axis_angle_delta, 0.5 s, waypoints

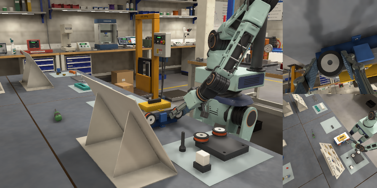R 333 42 54, 0 -76 -65, 100 1 -1, 56. Base. Camera 1073 888 442, -52 -82 -26, -84 54 0

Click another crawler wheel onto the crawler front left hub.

position: 0.1 0.1 0.0; rotation: -0.44 0.02 0.90 0.4; gripper: 7.4
